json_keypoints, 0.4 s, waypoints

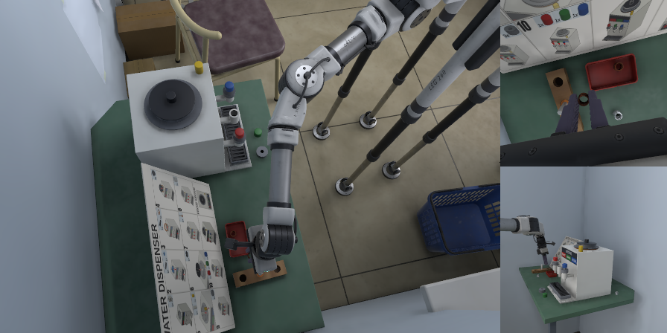R 777 448 84, 20 -3 -98, -10 -99 1, 17. Base. Camera 868 558 1121, -15 -32 -94, -95 30 5
{"arm": {"points": [752.9, 451.9, 201.9, 779.2, 466.9, 84.3, 775.4, 430.0, 84.6]}, "base": [0.0, 0.0, 0.000]}

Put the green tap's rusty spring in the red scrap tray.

{"arm": {"points": [770.2, 391.9, 184.2, 796.3, 402.8, 66.6, 793.0, 373.2, 66.9]}, "base": [-0.1, 0.0, 0.000]}
